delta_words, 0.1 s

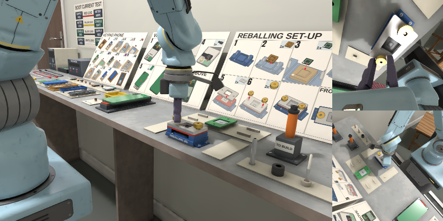R 31 183 592, 0 100 0, 1 0 -100, 26. Camera 237, 0 27 96, 100 -2 0

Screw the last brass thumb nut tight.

R down 1 away 4 ccw 2 close 26
